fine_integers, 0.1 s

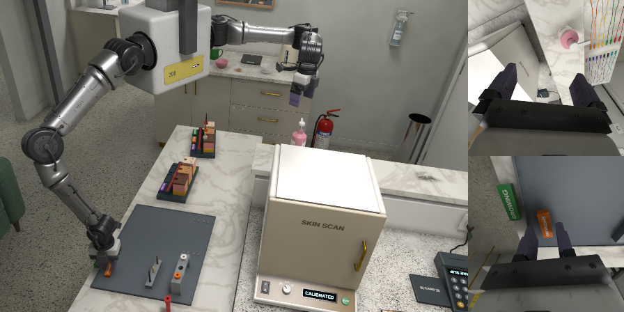R 196 -502 50, 1 0 -100, 78 63 1, 34. L 485 209 560, 0 0 -100, 0 100 0, 94. Base. Camera 1034 -961 1134, -48 68 -56, 78 62 7
19593,-50184,5011,13542,28319,103,3378,48464,20901,55978,4,-31411,6,9400,0,0,0

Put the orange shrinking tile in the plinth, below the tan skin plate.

19503,-50107,3608,13538,28306,41,3378,48465,20919,55986,5,-31411,3,9400,3,11,3
